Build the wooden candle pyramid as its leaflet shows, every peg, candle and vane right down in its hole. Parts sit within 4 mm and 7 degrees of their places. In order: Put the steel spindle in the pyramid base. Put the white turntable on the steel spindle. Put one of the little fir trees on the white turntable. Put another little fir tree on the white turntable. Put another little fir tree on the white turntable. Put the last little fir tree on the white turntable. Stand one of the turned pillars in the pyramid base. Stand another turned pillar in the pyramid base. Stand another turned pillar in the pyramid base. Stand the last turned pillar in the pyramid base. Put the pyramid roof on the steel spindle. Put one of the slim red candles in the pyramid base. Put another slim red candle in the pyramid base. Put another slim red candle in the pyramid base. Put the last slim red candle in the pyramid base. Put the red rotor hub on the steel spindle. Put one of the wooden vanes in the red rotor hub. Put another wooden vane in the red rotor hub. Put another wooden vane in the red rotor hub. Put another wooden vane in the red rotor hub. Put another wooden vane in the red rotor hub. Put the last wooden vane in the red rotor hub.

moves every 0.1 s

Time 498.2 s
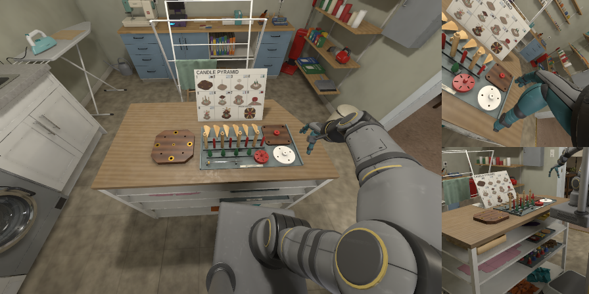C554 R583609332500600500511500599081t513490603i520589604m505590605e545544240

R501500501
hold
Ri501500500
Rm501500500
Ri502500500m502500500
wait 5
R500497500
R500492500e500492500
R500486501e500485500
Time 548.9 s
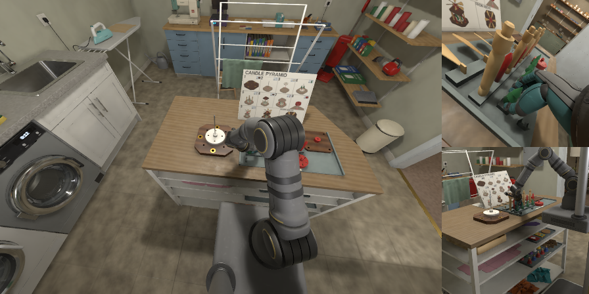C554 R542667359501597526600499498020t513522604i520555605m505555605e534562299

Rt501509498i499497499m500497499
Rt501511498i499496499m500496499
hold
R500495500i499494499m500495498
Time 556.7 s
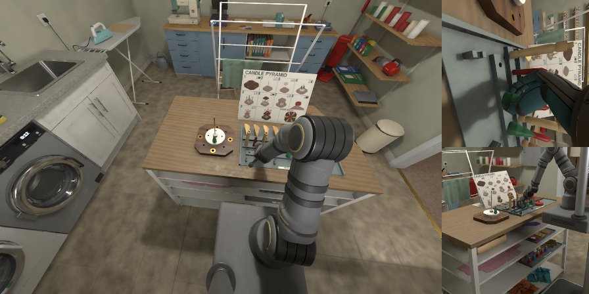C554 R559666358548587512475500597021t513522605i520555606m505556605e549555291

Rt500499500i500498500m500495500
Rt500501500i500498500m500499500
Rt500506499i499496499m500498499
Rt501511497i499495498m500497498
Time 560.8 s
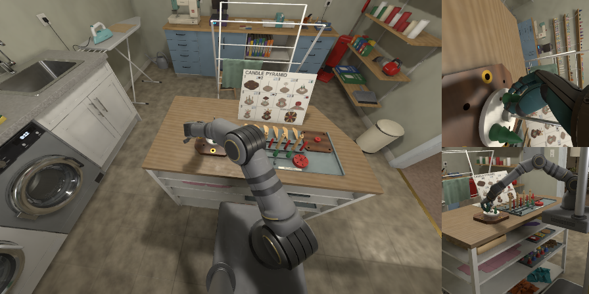C554 R483656384542589515481493598018t513523604i520553606m506554605e517575303

R501504500499500501500
R501504501
R501505500
R501506500
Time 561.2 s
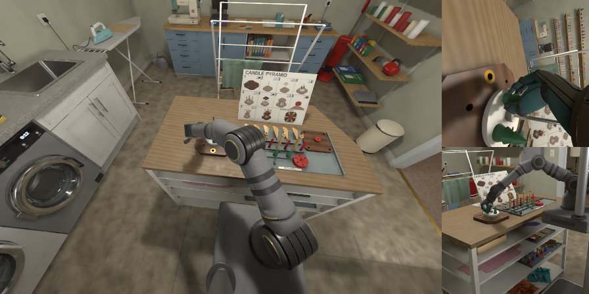C554 R483658384542590514481494598018t513523604i520553606m506554605e517576304

R501506500
hold
hold
hold
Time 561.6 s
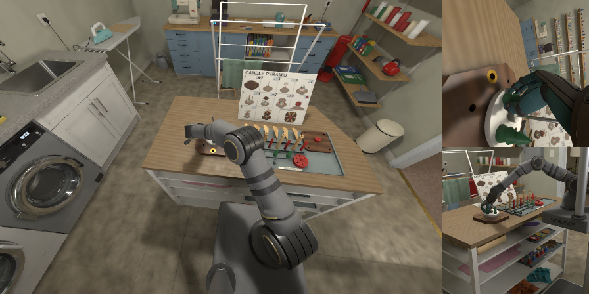C554 R483660384542590514481493598018t513523604i520553606m506554605e517577304

Rt503511498
Rt501505499i499497499m500497499
Rt499500500i500501500m500501500
Rt499499500
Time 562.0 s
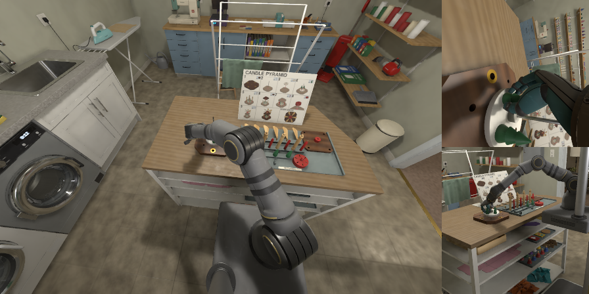C554 R483660384542590514481493598020t513522604i520555606m506555605e517577304

Rt500499500i500502500m500502500
Rt500498500i500502500m500502500
Rt500497500i500503500m500504500
Rt500494500i500507500m500506500
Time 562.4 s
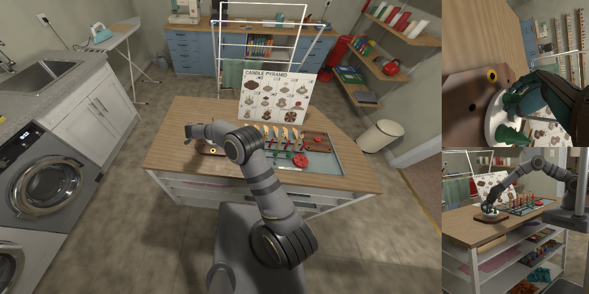C554 R483660384542590514481493598025t513520604i520558606m506558605e517577304

Rt500496500
hold
hold
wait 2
R500495501
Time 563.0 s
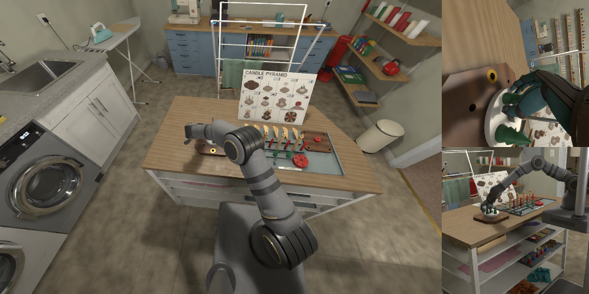C554 R483660384542590514481493598033t513517604i520563606m506562605e517577304

R498487502
R494472503
R489458504
R487449504
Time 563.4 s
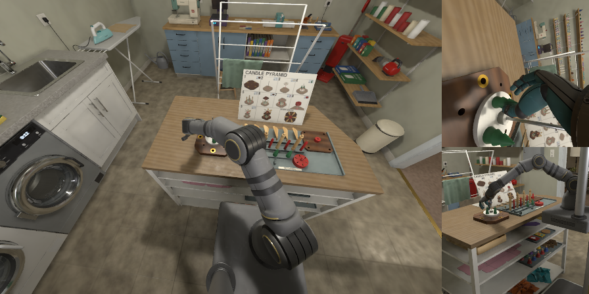C554 R481653385542590514481493598033t513516604i520563606m506562605e518575303

R486446505
R491444504501503501500
R498441502501507503500
R513443498501513507500
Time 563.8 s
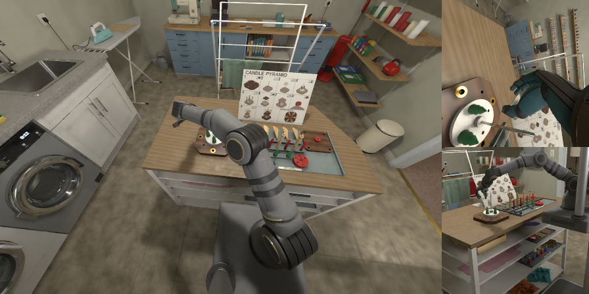C554 R477630387541590513485492599033t513516604i520563606m506562605e518571301

R531449494501520511500
R548460490502527514500
R558472487503531515500
R564484485503533516500
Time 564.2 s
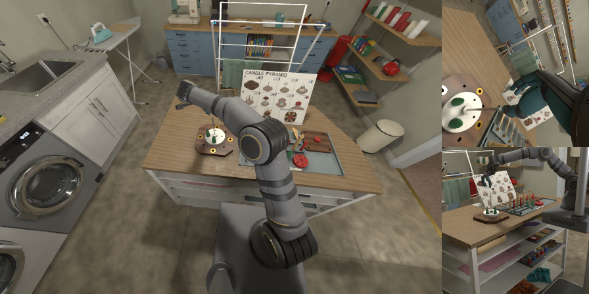C554 R488615384530595506512490599033t513516604i520563606m506562605e527561295

R567493483504533516500
R568501482506533515500
R568508480508533513500
R566516479510534512500
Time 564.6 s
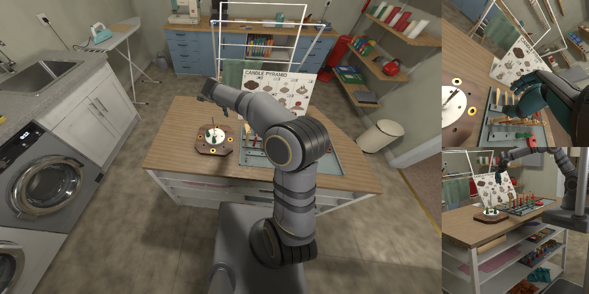C554 R515613377510599505558490581033t513516604i520563606m506562605e537552286

R564523479511533511500
R562529478513533509500
R561534478514533508500
R559536477515533507500
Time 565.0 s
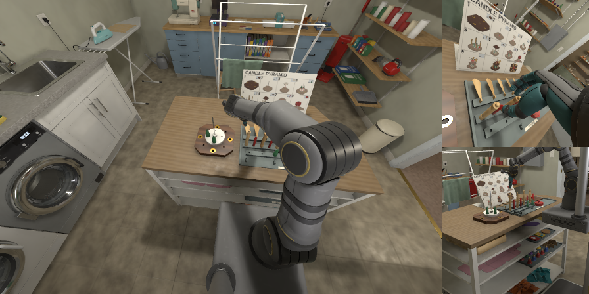C554 R538623369502598520588489546033t513516604i520563606m506562605e541548279

R558537477515532507500
R558538477515532506500
R558538477515533506500
R555538478515531506500e502506515
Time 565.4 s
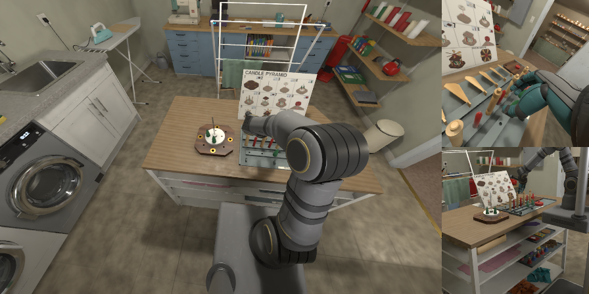C554 R561638361505592538600493504033t513516604i520563606m506562605e543548280

R552537480514529506500
R540534485511522504500
R524529491506513502500
R509519497
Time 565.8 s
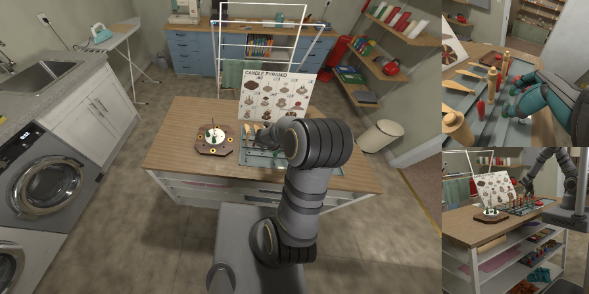C554 R576651355513587548597500474033t513516604i520563606m506562605e544552287

R502509499
hold
hold
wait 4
R500500501
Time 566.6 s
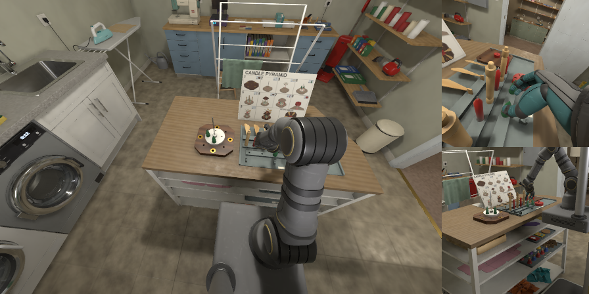C554 R577653355513587548596500473033t513516604i520563606m506562605e544553288

hold
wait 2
R501506500
R501514500
R501525500
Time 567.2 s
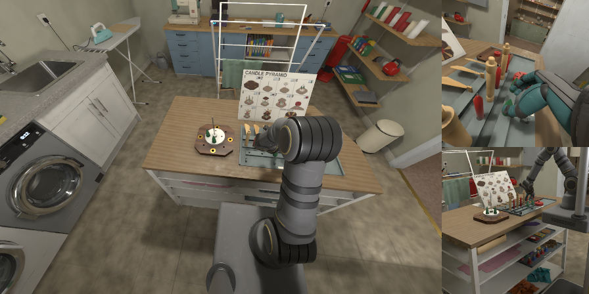C554 R577657355513587548596500473033t513516604i520563606m506562605e543554290

R500530500
R500528499
R500520500
R501510500
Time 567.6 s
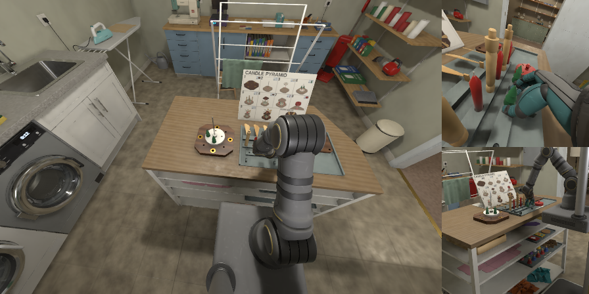C554 R577666355513587548596500473033t513516604i520563606m506562605e542559297

hold
hold
hold
R500500500t500506500i500494500m500495500
hold
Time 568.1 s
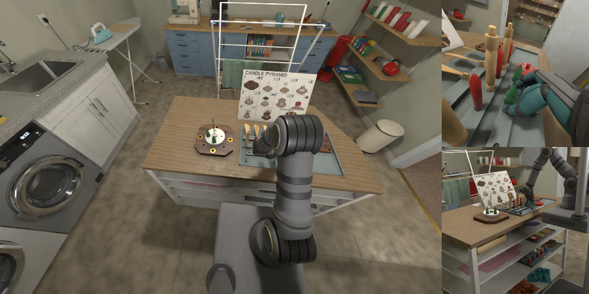C554 R577667355513587548596500473031t513517604i520562606m506561605e542560298

Ri500493500m500495500
Rt500504500i500493500m500495500
Rt500504500i500493500m500495500
Rt500499500i500493499m499500500
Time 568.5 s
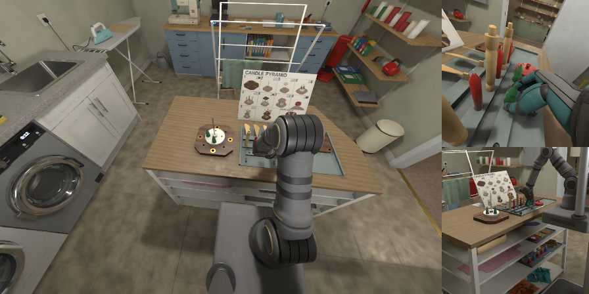C554 R577667355513587548596500473020t513522605i521553606m506555606e542560298

Rt500503499i499497499m499499499
Rt501508498i499497499m500497499
Rt501512497i499496498m500496498
Rt501508498i499497499m500497499
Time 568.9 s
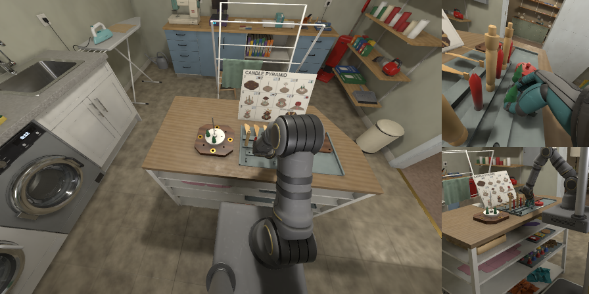C554 R576667355513587548596500473018t513523604i521553606m505555605e542560298

R501496500t501508498i499495498m500496499
R501488500
R494476501500497500500t501508498
R481465502500491500500t501509498i499495499
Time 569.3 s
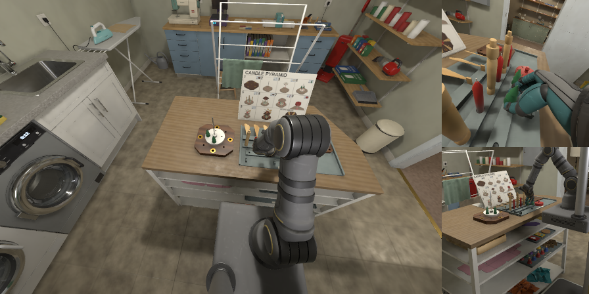C554 R575661355512586549597500476018t513523604i520553605m506555605e543557295

R464464503500483499500
R448472504499475499500
R438481506499469500500t501510497i499494498m500495498
R434485507499467500500t501511497
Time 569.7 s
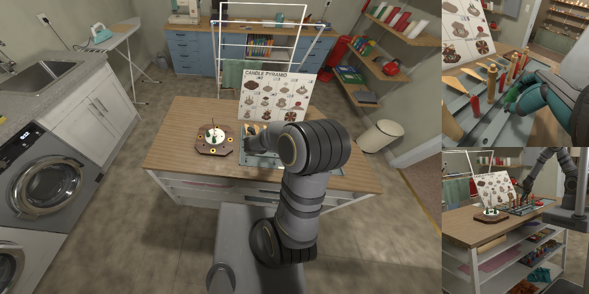C554 R555651357496587549600500509018t513523604i520553605m506554605e540550283

R433485507499467500500
R433485508499467500500
R436486511499466500500
R441488515499465500500
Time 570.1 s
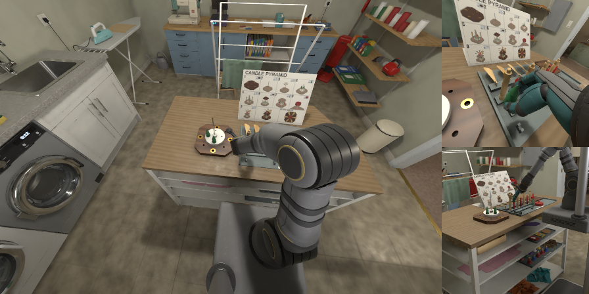C554 R529645360476588542586499551018t513523604i520553605m506554605e538547277

R448490521499465500500
R455492527500464500500
R462493533500464500500
R468495537500464500500
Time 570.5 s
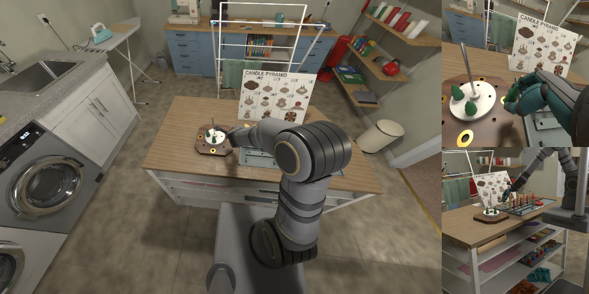C554 R511643370461588526554499584018t513523604i520553605m506554605e538549280

R473496540500464499500
R477497543500464499500
R480497546500464500500
R481498547500464500500
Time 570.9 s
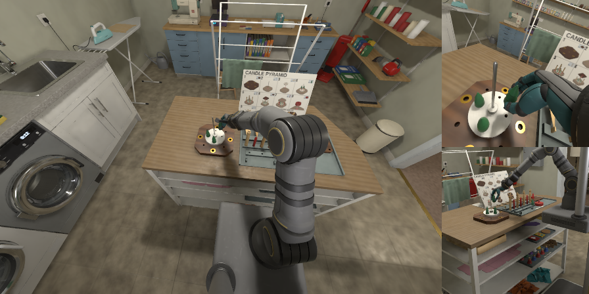C554 R501642385455589505509499600018t513523604i520553605m506554605e539556292

R482500544500464500500
R484503539500464500500
R489511527501465500500
R493522510501465499500
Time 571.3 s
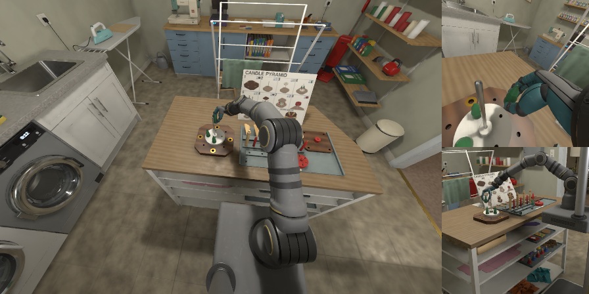C554 R495643396458590487468499595018t513523604i520553605m506554605e540572308

R497527497501468500500
R499525491501475500500
R500517492501484501500
R501508495500492500500
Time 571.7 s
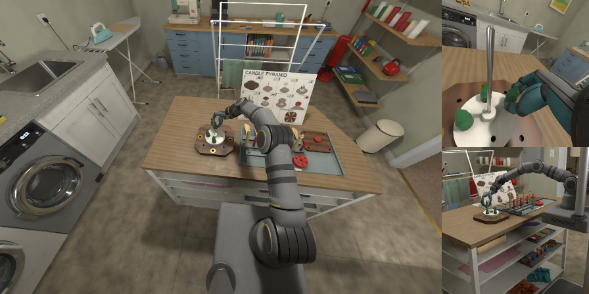C554 R494652394466590474438498578018t513523604i520553605m506554605e542585315

hold
R501500499500500500500
hold
R501499500
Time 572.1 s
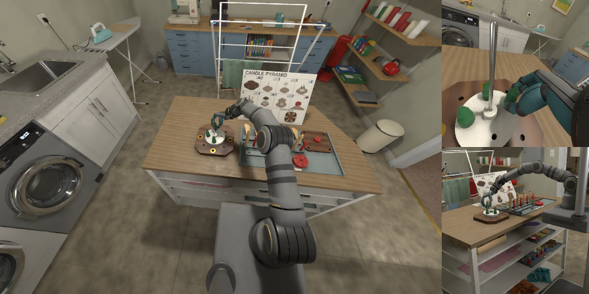C554 R494653393466590473436498577018t513523604i520553605m506554605e542586315

hold
R501503501501500499500t502511498m499494498
R501506501503501497500
R501507501503501497500
R501505500503501497500
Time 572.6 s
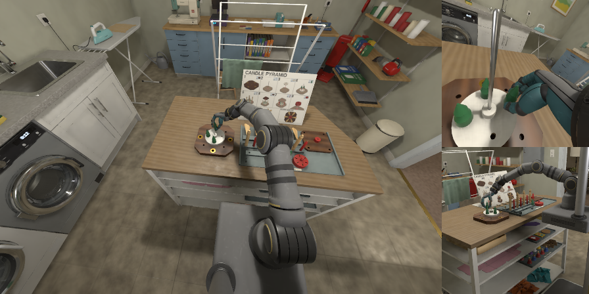C554 R494655394468592476436498577018t513523605i520553605m505554605e542585315

R501505500
R501504500
R501505500
R501505500
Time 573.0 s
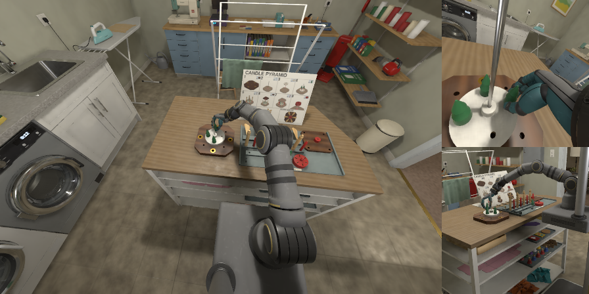C554 R494657394470593478437498577017t513523605i520553605m505554605e542586315

R501506500
R501505500
R501503500
R501501500
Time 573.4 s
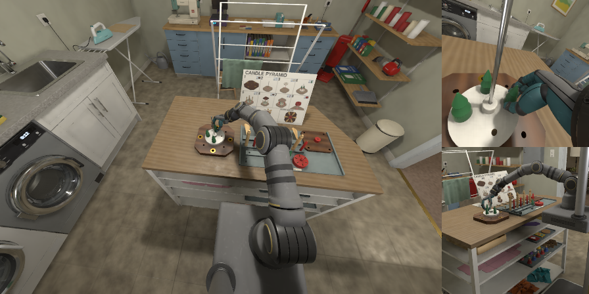C554 R494659394470593478437498577017t513523605i520553605m505554605e542587315

hold
hold
hold
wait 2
R501500499
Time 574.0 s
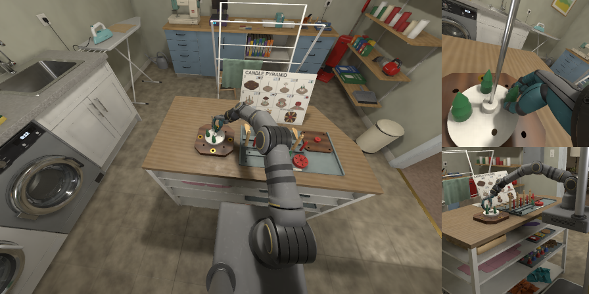C554 R494659394470593478437498577017t513523605i520553605m505554605e542587315

hold
hold
Rt500511497i499495499m500496498
hold
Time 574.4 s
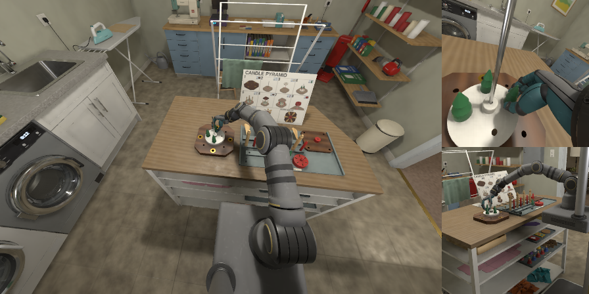C554 R494659394470593478437498577017t513523605i520553605m505554605e542587315

Rt500510497
Rt500504499i500498499m500498499
Rt500499500i500500499m500499500
Rt501498500i500501499m500501500
